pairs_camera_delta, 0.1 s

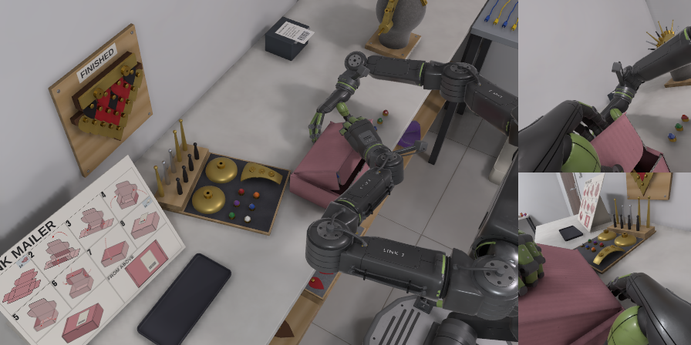R 223 -107 1646, 17 98 9, -98 18 -13, 96, tips 15 -10 123, 21 105 124, 4 104 125, -12 104 122, -28 103 103. L 278 -96 1530, -1 7 100, 42 91 -6, 51, tips 17 -13 125, 21 -80 125, 4 -78 125, -13 -74 122, -28 -77 109. Base. Camera 1262, 0 -63 -77

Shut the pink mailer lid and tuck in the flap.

R: position x=-1 y=+0 z=+0 rotation rx=+0.0 ry=+0.0 rz=-0.1 thumb thumb_x=+0 thumb_y=+0 thumb_z=+0 index index_x=+0 index_y=-2 index_z=+1 middle middle_x=+0 middle_y=+0 middle_z=+0 ring ring_x=+0 ring_y=+0 ring_z=+0 little little_x=+0 little_y=+1 little_z=+0 | L: position x=+6 y=+15 z=+12 rotation rx=+1.5 ry=-1.1 rz=+2.2 grip=-9 thumb thumb_x=-1 thumb_y=-9 thumb_z=-1 index index_x=+0 index_y=+2 index_z=+0 middle middle_x=+0 middle_y=+1 middle_z=+0 ring ring_x=+0 ring_y=+1 ring_z=+0 little little_x=+0 little_y=+1 little_z=+0 | base forward=+0 left=+0 turn_left=+0.0
